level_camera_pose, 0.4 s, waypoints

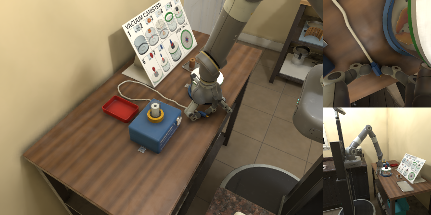R 169 773 681, 2 100 1, 90 -3 43, 23, tips 0 -26 157, 30 120 162, 0 20 159, -30 112 167. Base. Camera 776, 0 73 68, 100 0 0
R542693420502600501590497543023t500500500i500500500m500500500r500500500 B500500500

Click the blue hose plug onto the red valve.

R542693420502600501590497543004t500503500i500490507m500495498r500497502
